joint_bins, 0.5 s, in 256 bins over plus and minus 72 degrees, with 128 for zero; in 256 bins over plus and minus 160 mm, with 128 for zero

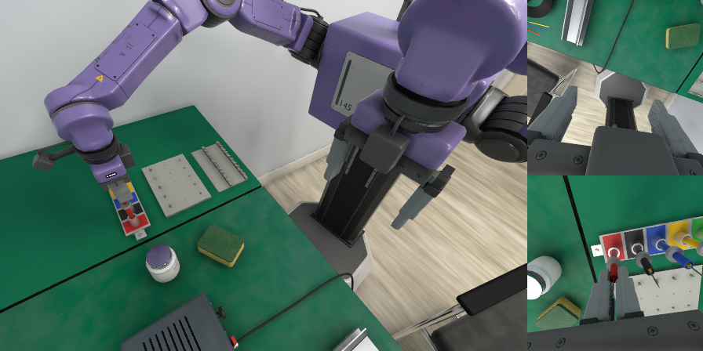R joints 119 17 25 60 125 79 0, 640 -263 125, 0 0 -100, -17 -99 0, 10. L joints 151 34 55 103 -10 -106 86, 431 137 340, 0 0 -100, 0 -100 0, 94. Torso joints 664. Base. Camera 692 182 600, -51 -44 -74, -71 70 7

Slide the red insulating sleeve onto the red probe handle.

128 128 128 128 128 128 128 67 128 128 128 128 128 128 128 255 128 128 128 128
